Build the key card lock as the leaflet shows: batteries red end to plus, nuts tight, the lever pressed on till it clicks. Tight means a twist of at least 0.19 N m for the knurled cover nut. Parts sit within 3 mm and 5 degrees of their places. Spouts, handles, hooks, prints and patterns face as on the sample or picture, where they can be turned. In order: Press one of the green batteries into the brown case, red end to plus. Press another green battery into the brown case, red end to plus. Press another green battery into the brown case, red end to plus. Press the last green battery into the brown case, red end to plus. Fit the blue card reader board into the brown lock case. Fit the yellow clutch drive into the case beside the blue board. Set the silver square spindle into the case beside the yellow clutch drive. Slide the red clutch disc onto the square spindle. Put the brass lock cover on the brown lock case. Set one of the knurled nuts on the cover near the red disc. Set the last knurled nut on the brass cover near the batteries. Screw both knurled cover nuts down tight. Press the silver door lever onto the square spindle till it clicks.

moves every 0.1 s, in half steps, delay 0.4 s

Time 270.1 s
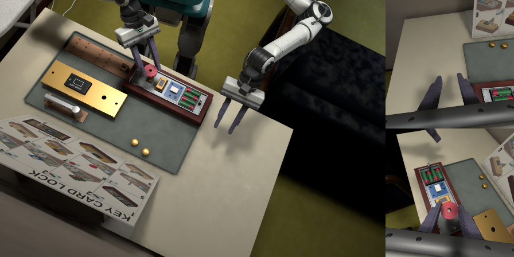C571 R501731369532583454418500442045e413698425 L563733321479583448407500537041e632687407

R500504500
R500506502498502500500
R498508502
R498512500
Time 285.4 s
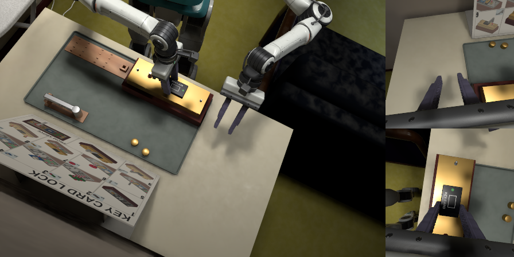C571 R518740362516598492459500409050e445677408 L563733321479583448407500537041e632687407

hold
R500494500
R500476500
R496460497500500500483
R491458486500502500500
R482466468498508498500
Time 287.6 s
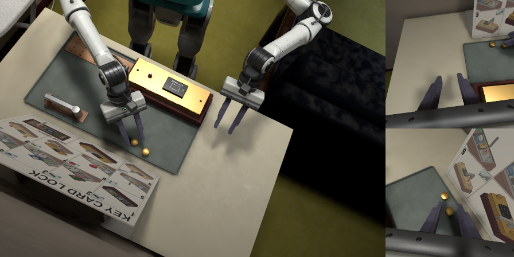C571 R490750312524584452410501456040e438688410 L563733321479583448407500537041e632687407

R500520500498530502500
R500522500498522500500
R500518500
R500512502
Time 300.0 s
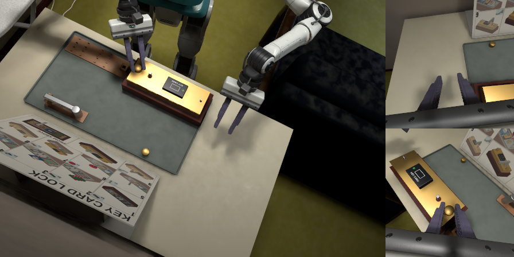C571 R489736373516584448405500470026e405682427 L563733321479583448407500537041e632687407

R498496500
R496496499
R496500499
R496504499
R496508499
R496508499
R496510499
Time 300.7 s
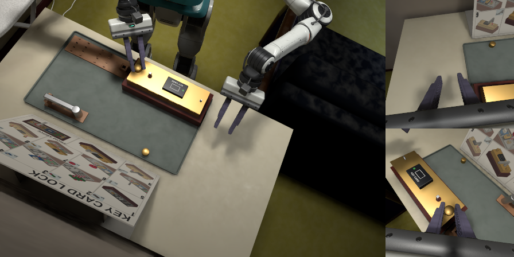C571 R489735373517584448405500469026e405682427 L563733321479583448407500537041e632687407

R496514499
R496516499
R498500500
R496500499502500500500
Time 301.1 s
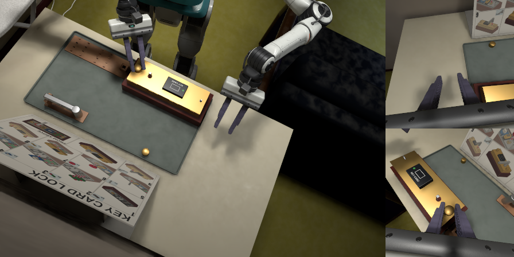C571 R489736373517583447405500469026e405683428 L563733321479582448407500537041e632687407

hold
hold
hold
hold
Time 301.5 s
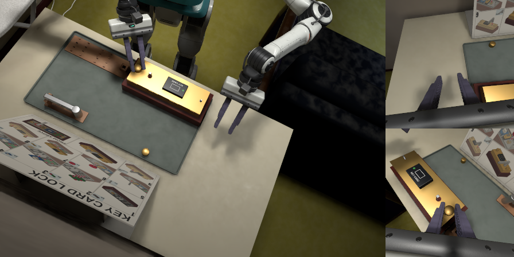C571 R489736373517583447405500469026e405683428 L563733321479583448407500537041e632687407

hold
R496498499
R496496499
R500496500
R500500500
R502504500
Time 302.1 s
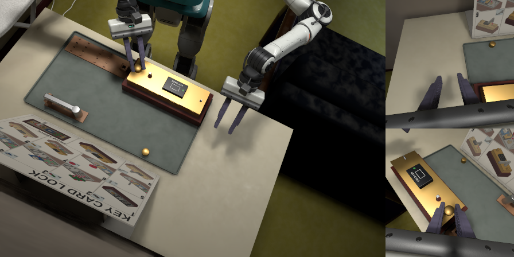C571 R489736373517583448405500469026e405683428 L563733321479583448407500537041e632687407

R502508500
R500510500
R500512500
R500514500
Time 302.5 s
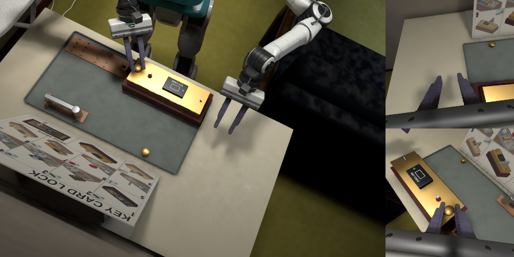C571 R489735373517583448405500469026e405683428 L563733321479583448407500537041e632687407

R500500498500500500500
R500500500
hold
hold
hold
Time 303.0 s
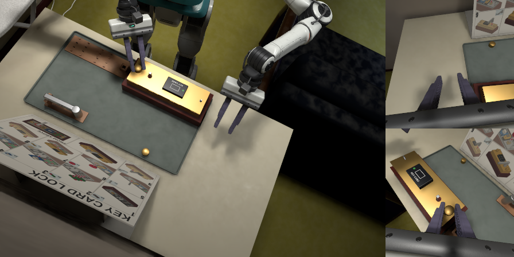C571 R489736373517583447405500469026e405683428 L563732322479582448407500537041e632687407

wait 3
R500496500
R498496500
R496498497
R496502497
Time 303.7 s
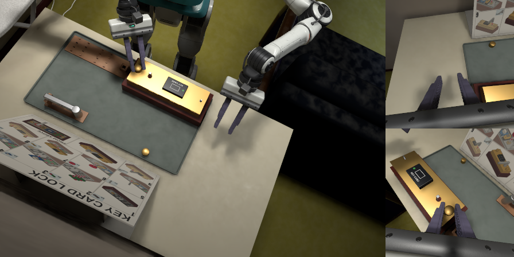C571 R489736373517583447405500469026e405683427 L563733321479583448407500537041e632687407

R496506497
R496508497
R496508497
R496512497
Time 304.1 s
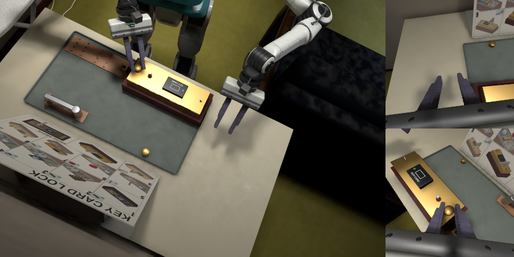C571 R489735373517583447405500469026e405683428 L563733321479582448407500537041e632687407

R496516497
R498500498
hold
hold
hold
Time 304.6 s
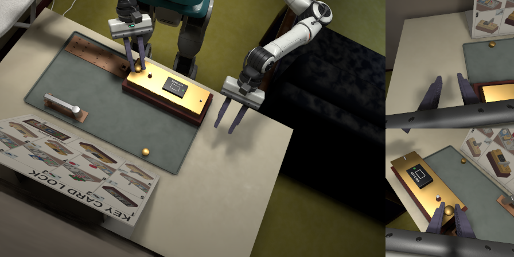C571 R489736373517583447405500469026e405683428 L563732322479582448407500537041e632687407

hold
hold
R496500497
R496498497
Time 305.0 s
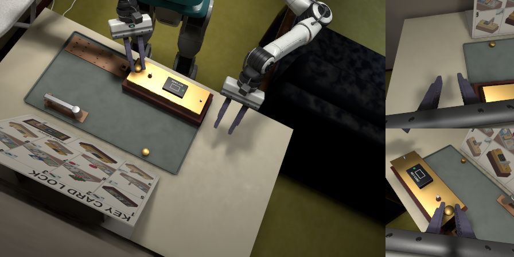C571 R489736373517583447405500469026e405683428 L563733321479583448407500537041e632687407

R496496497
R498496500
R500498502
R500502502
R500506502
R500508502502500500500
R500510502
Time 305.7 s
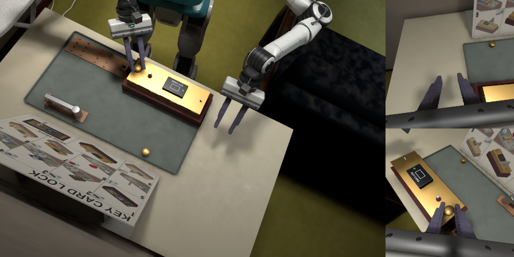C571 R489735373517583447405500469026e405683428 L563733321479583448407500537041e632687407

R500514502
R500516502
R500500500500500500500
R500500500502500500500
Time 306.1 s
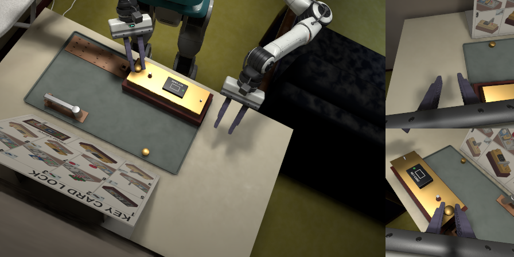C571 R489736373517583447405500469026e405684428 L563733321479582448407500537041e632687407

hold
hold
hold
hold
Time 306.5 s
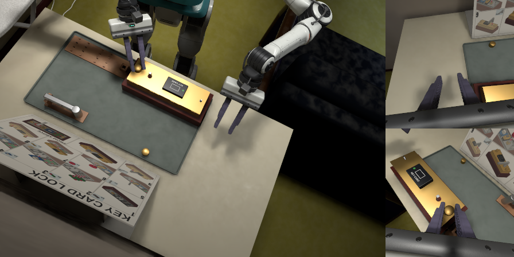C571 R489736373517583446405500469026e405684428 L563733321479583448407500537041e632687407

R500498502
R500494500
hold
R500496500
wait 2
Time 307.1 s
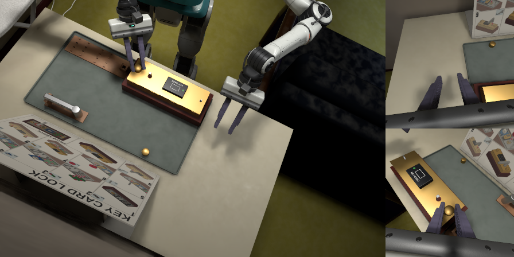C571 R489736373517583447405500469026e405684428 L563733321479583448407500537041e632687407

hold
R500502500502500500500
R500506500
R500508500502500500500
R498508502
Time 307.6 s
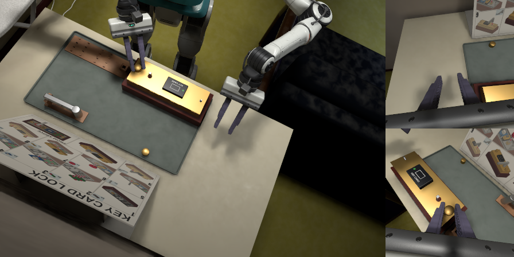C571 R489735373517583447405500469026e405683428 L563733321479583448407500537041e632687407

R500506502
hold
hold
L483504495
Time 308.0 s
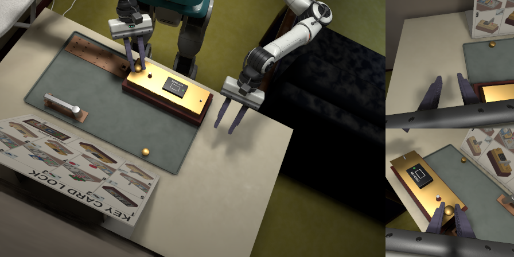C571 R489736373517584448405500469026e405684428 L563733321479583448407500537041e632687407

L462506488
L436510481500498500500
L419512476
L411514476500498498500
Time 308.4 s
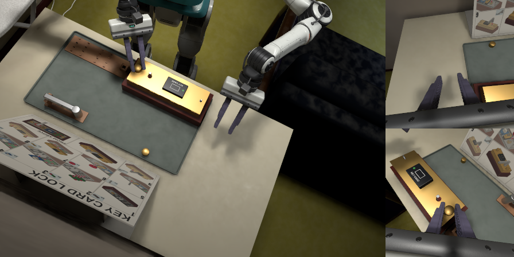C571 R489736373517583448405500469026e405684427 L562733321479582448407500537041e632687407

L409514476500496498500
L409514474500496500500
L409514474
L409516474500498500500
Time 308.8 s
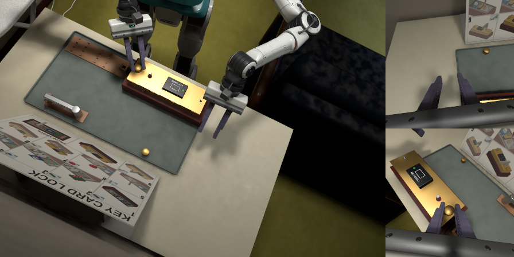C571 R489736373517584448405500469026e405684427 L547735317479583448407500536041e622690399

L409516474500496500500
L411518474500496500500
L413522475
L417530476500498500500
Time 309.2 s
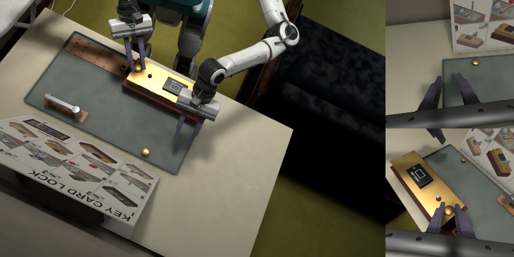C571 R489736373517584448405500469026e405684427 L527738311481583448406500534041e604692389

L427538479
L452538486
L479534492
L495520497
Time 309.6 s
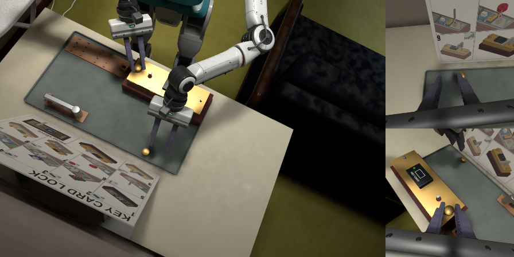C571 R489736373517584448405500469026e405684427 L507743306483584448405500532041e583693384

L498508500
hold
hold
L502516498500488500500
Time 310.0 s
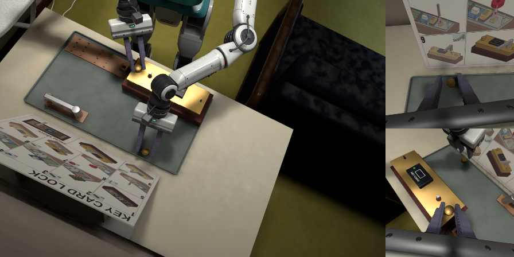C571 R489736373517584448405500469026e405684427 L498751303483584448405500531041e569695384

L502532498500478500500
L500532500500484500500
L500522498
L502512498
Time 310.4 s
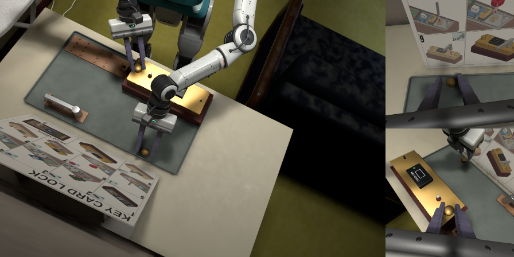C571 R489736373517584448405500469026e405684427 L498751303484584448405500530041e569695384

L500506500
hold
hold
L500500500500500500475
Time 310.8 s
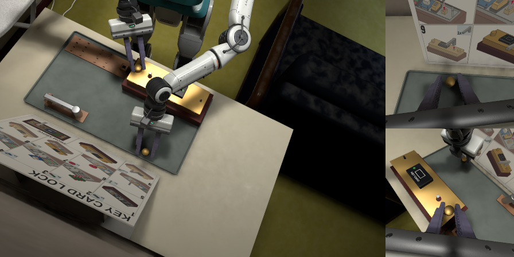C571 R489736373517584448405500469026e405684427 L499757303489584447402500521041e565697385

hold
hold
hold
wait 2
L500498500
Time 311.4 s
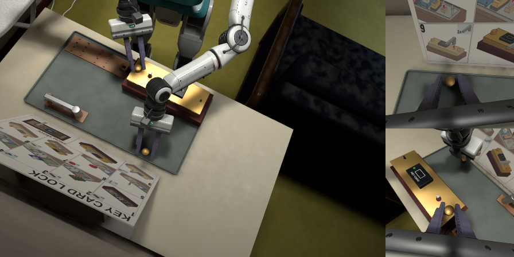C571 R489736373517584448405500469026e405684427 L499758303489584447402500521041e565698385

L504484503
L509468508
L528454524
L546446544
L560448557
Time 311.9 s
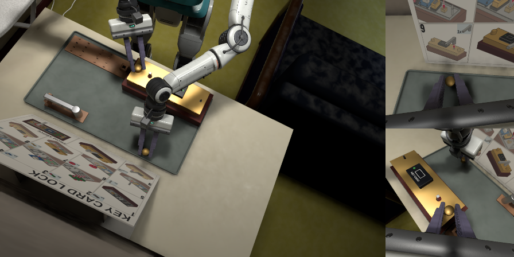C571 R489736373517584448405500469026e405684427 L499758303489584447402500521026e566698385

L567454562
L568460567
L570464567e585482515
L570468567e584484521
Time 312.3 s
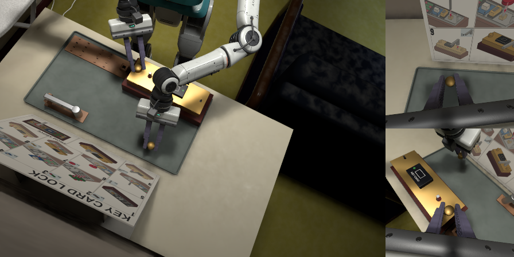C571 R489736373517584448405500469026e405684427 L504748308488583446402500521026e577696384

L570468567
L572470567
L572474569
L570484567
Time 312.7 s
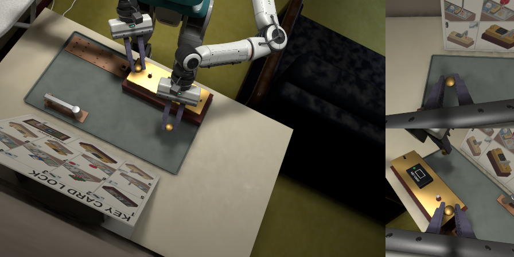C571 R489736373517584448405500469026e405684427 L519738323488583446402500521026e597693386

L563496561
L542512543
L522522521
L509518506
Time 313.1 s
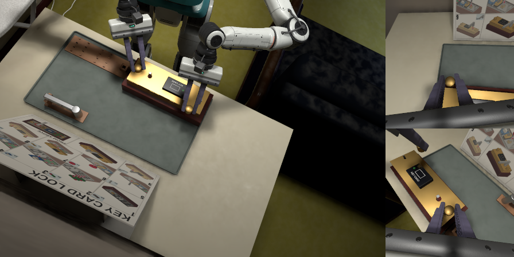C571 R489736373517584448405500469026e405684427 L535732338488583446402500521026e614691393

hold
L500502500
hold
hold
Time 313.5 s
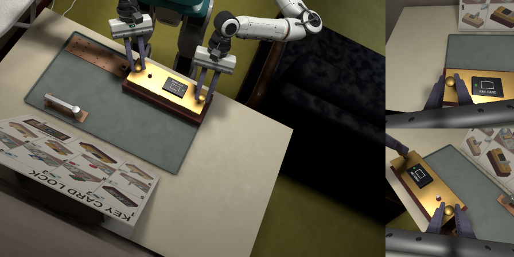C571 R489736373517584448405500469026e405684427 L545733347488584446402500521026e625690401

L498502500
L498504500
L500508500
L500510500
L500510500
L500510500
